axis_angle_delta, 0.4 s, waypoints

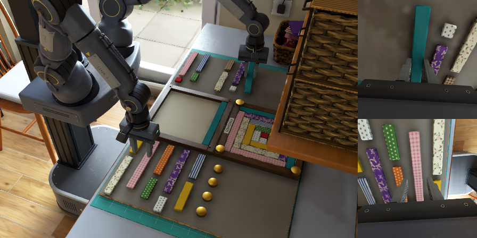R 391 -289 827, 0 0 -100, -100 0 0, 41. L 607 265 792, 1 0 -100, -99 -14 -1, 24. Camera 785 -948 1716, -27 66 -70, 93 37 -1

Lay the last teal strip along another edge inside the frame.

right position: 0.0 0.0 0.0
left position: -4.0 -3.8 3.5; rotation: -0.01 0.02 1.00 18.1; gripper: 0.0
